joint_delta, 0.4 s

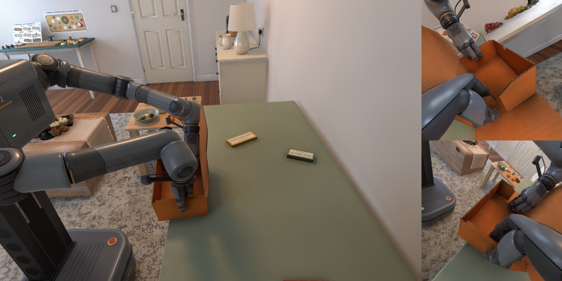R joints 68 44 -65 66 104 -76 -70, 638 -168 832, 3 -20 -98, -18 96 -21, 8, tips 16 37 123, 25 61 124, 6 60 123, -14 43 57. L joints 56 34 -52 70 95 -66 -44, 619 56 799, -14 -3 -99, -19 98 -1, 0, tips 17 -36 123, 24 -50 124, 6 -49 123, -13 -48 121. Torso joints 595. Base. Camera 792 -711 1406, -8 84 -53, 100 6 -6

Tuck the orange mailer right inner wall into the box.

R502490498484499498495495t502509497i500499500m500499500r500497508 L501484497467508492484500t503477491i499513495m500504498r500502499 T499 B500500500
